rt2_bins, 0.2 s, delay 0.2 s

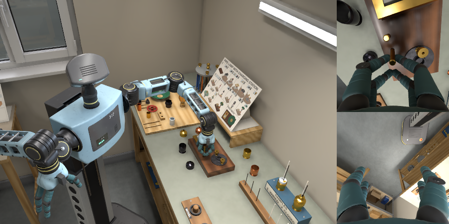R 271 -389 425, 0 0 -100, 0 100 0, 112, tips 19 -66 131, 19 66 131, -19 66 131, -19 -66 131. L 464 352 94, 0 0 -100, 83 56 0, 6, tips 19 10 131, 19 -12 131, -19 -6 130, -19 5 130. Base. Camera 854 -699 1175, -41 69 -59, 86 51 0

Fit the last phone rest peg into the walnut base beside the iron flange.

0 128 128 128 128 128 128 0 128 128 128 128 128 128 128 128 128 128 128 128 128 128 124 128 128 128 255 128 128 128 128 128 128 128 128 128 128 128 128 128 128 128
